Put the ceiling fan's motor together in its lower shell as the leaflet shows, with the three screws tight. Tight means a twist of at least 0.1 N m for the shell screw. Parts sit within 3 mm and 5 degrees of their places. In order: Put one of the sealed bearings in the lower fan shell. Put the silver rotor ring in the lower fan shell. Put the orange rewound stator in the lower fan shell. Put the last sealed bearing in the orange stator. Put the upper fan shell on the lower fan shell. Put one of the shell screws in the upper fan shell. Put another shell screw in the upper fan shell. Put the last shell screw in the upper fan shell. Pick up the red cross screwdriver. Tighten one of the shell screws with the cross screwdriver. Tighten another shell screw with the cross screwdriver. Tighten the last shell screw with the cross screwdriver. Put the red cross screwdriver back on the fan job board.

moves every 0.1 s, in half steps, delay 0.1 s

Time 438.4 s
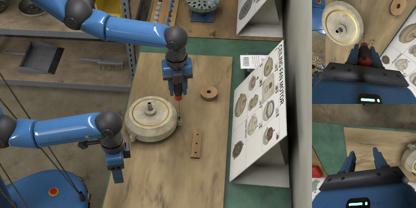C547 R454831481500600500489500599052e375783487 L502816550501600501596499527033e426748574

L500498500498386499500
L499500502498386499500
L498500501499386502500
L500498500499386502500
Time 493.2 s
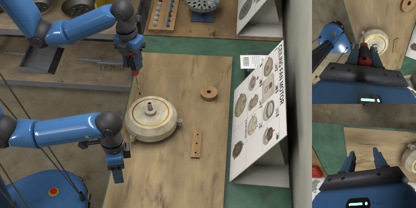C547 R454831481500600500489500599052e375783487 L465807574508599491590489459033e387780592

L503502455469442525500
L512506456472442534500
L516508457477444540500
L520510456482448545500
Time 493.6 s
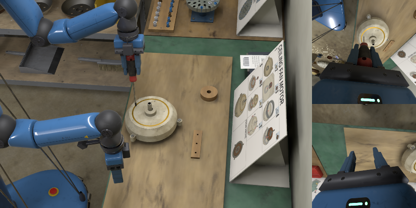C547 R454831481500600500489500599052e375783487 L465808564497596471600505504033e394777592

L522510454483450547500
L516512457484448545500
L506514460487448542500
L504514462488448538500
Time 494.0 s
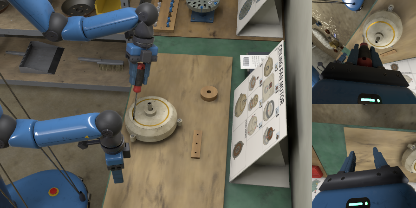C547 R454831481500600500489500599052e375783487 L469811555479586454583541538033e404772591

R499498504499498498500 L503512464487448540500
R502492517496490491500 L501512465489448543500
R504486532492480483500 L503512466491450543500
R508482550486470474500 L503514466492454546500
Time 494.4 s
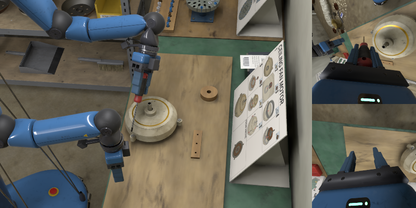C547 R454830484505600498484503599052e371784489 L470814546474574438545566560033e406771591

R510476563482460464500 L503512466492454547500
R511472567483456462500 L505510466491456549500
R511472569485458463500 L505512466493458552500
R511472569485458463500 L505512466493458552500
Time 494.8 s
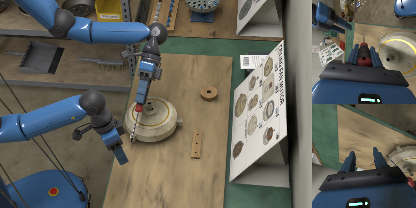C547 R457825498532594491458523588052e359786490 L471817538472560425495577563033e409768591

R511472569483456462500 L504510468493460550500
R511472569485456463500 L505510474495468544500
R510472571485456461500 L504508478495476536500
R510472571485456461500 L502504486496482524500
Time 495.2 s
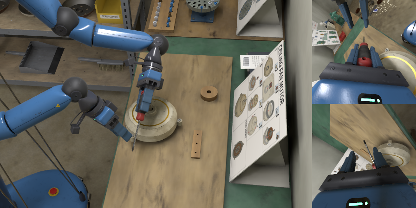C547 R459818513560580495442547567052e349786488 L472820532475546415452570553033e411767590

R511476567487460463500 L500502492498490516500
R528502543493476478500 L501500496500496508500
R543532516
R547538504
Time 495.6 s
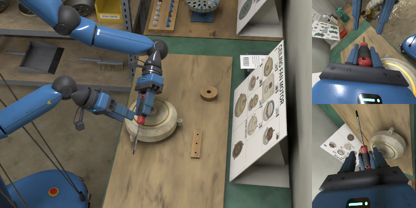C547 R464817525576565505441565548052e349786488 L472820530476543413441565548033e412766590

R537532501
R525522500
R513514499500498500460
R506504500500498500460
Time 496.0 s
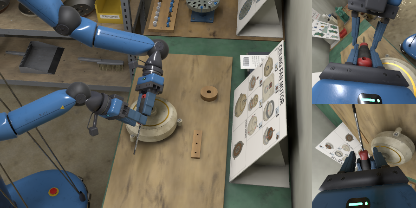C547 R472823525575565505441564548052e354786490 L472820530476543413441565548033e412766590

R500500500500500500460
hold
R500500500500500500460 L500500500
hold
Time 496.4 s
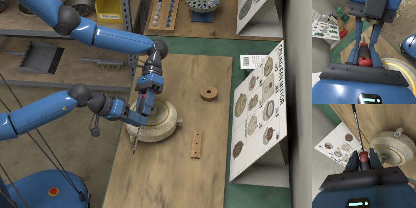C547 R472823525575565506440565548026e354786490 L472820530476543413441565549033e412766590

hold
hold
hold
L498498499498498499500
hold
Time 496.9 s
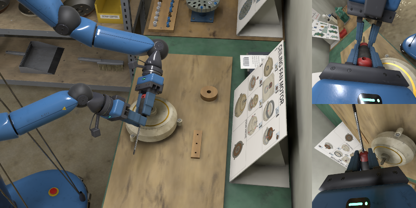C547 R472823525575565506440565548026e354786490 L472820530476543413441565548033e412767590

L500500500
R500500500
hold
L500498500500500500519
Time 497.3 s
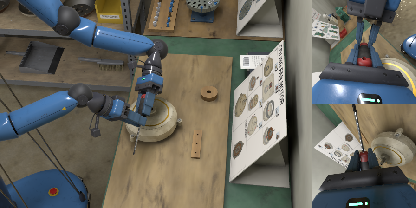C547 R472824525575565506440565547026e354786490 L472820530476543413441565548033e412767590

hold
hold
hold
hold
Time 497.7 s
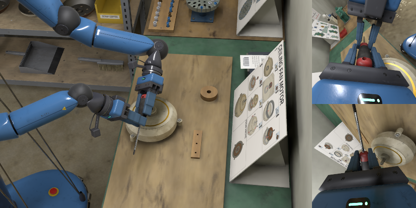C547 R472824525575566506440564548026e354786490 L472820530476543413441565548052e412766590

hold
L501494511
L506484531
L515474554
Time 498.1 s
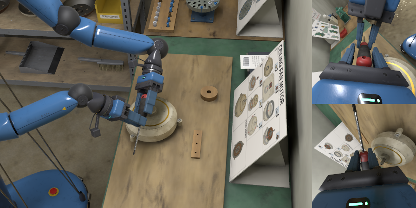C547 R472824525575566506440564548026e354786490 L473819533476543413441565548052e411767592

L518464573
L515464585503502497500
L504472588507506489500
R496506493496500507500 L480490584516512477500
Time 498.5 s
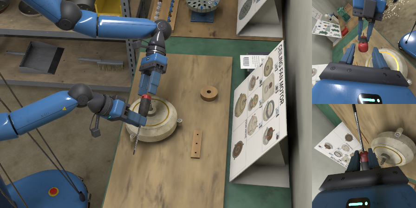C547 R472824525575566506440564548026e354786490 L476811551477546414444566550052e411767599

R489518479489500520500 L453512577528520464500
R482530464481496532500 L437524574536526458500
R475542452478490546500 L433528575538530458500
R471550447479486555500 L432528577539530461500
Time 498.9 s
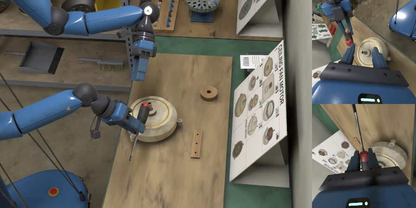C547 R468830518557582499424554538026e360786492 L464815569481571433475563574052e396777601

R469550446483484558500 L434528578541528461500
R469556446489480559500 L436528580543528464500
R470568449495478557500 L436526580543530470500
R474570458500482546500 L436524580543530476500
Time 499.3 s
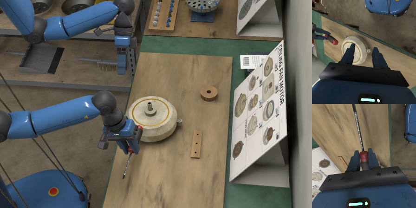C547 R462844506517598497404518521026e373783493 L450821587492592462508539592052e377783599

R481562470503486534500 L434524580544530483500
R488546482503490519500 L440522573540526488500
R494532492500496508500 L451516562534522490500
R497522497 L463512548527516493500
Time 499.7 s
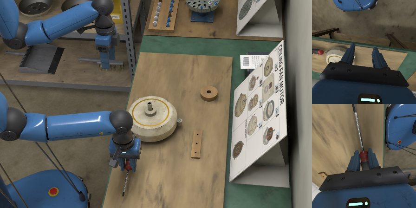C547 R459855502500600500401500514026e381781493 L438825602499600490529510595052e361786597

R500516500500500500500 L475508533520510495500
R500512500 L485504517511506499500
R500510500 L494502507
R500508500 L498500501502500501500
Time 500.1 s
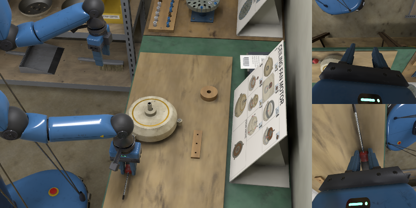C547 R458858502500600500401500514026e381781493 L434827607501600500534500594052e356786597

hold
R502506501
hold
hold
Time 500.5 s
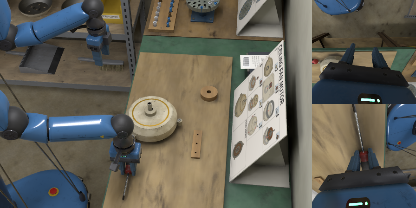C547 R458858502500600500401500514026e382781493 L433826607501600500534500594052e356786597

hold
hold
L504502499
hold
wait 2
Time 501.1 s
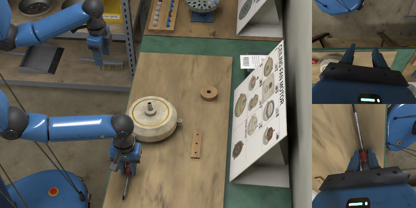C547 R458858502500600500401500514026e382781493 L434827607501600500534500594052e356786597

R502500501500500500500
hold
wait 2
R500500500500500500500
hold
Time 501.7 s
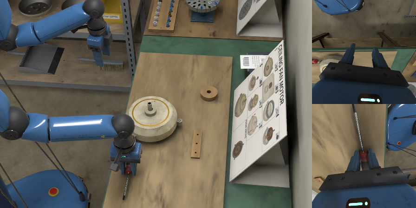C547 R459858502499600500401499513026e382781493 L434827607501600500534500594052e356786597

hold
hold
hold
R500500500500500500524
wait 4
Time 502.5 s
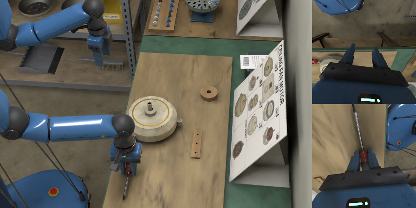C547 R459858502499600500401499513040e382780493 L434827607501600500534500594052e356786597

hold
hold
hold
R498490499
R498474499501500498500
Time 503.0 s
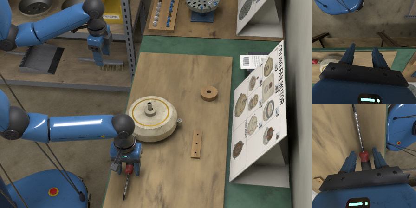C547 R459858502499600500401499513050e382781493 L434827607501600500534500594052e356786597

R500454500
R500434500
R499422502
R499418502
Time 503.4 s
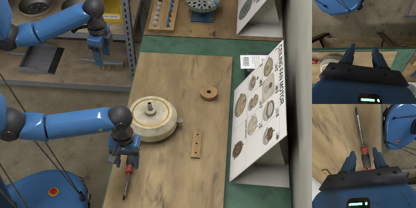C547 R459844502500600500401500513050e379782492 L434827607501600500534500594052e356786597

R500426500
R500440500
R500454500
R500468500
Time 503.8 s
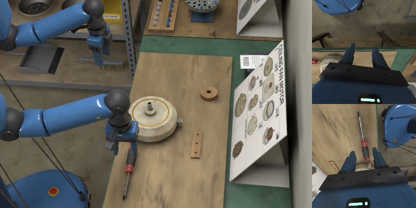C547 R459830502500600500401500513050e380781492 L434827607501600500534500594052e356786597

R500482500
hold
hold
hold
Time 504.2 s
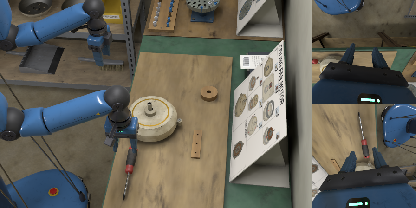C547 R459828502500600500401500513050e380781492 L434827607501600500534500594052e356786597

hold
hold
hold
hold
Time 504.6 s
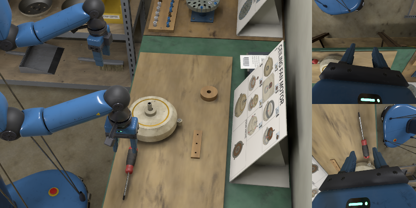C547 R459828502500600500401500513050e380781492 L434827607501600500534500594052e356786597

hold
hold
hold
hold
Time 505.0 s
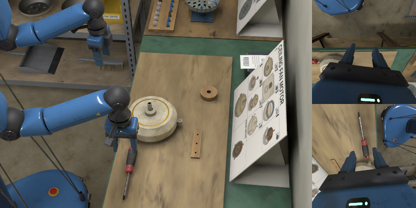C547 R459828502500600500401500513050e380781492 L434827607501600500534500594052e356786597

done
